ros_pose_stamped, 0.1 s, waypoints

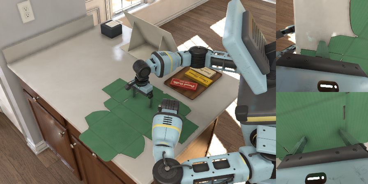R 614 -105 15, 0 -1 -100, 91 -41 0, 108. L 424 104 12, 2 0 -100, 92 -39 2, 0. Base. Camera 283 851 969, 26 -70 -66, -94 -34 0
right_pose: {position: {x: 0.6141, y: -0.1047, z: 0.0147}, orientation: {x: 0.839, y: 0.544, z: -0.003, w: 0.002}}
right_gripper: {position: 0.1083}
left_pose: {position: {x: 0.4245, y: 0.1039, z: 0.0121}, orientation: {x: 0.834, y: 0.552, z: 0.008, w: 0.007}}
left_gripper: {position: 0.0000}
base: {forward: 0.0000, left: 0.0000, turn_left: 0.000}

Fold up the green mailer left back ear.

right_pose: {position: {x: 0.6183, y: -0.1046, z: 0.0058}, orientation: {x: 0.843, y: 0.538, z: -0.004, w: -0.001}}
right_gripper: {position: 0.1100}
left_pose: {position: {x: 0.4430, y: 0.1014, z: 0.0160}, orientation: {x: 0.836, y: 0.549, z: 0.001, w: 0.004}}
base: {forward: 0.0011, left: 0.0002, turn_left: 0.001}
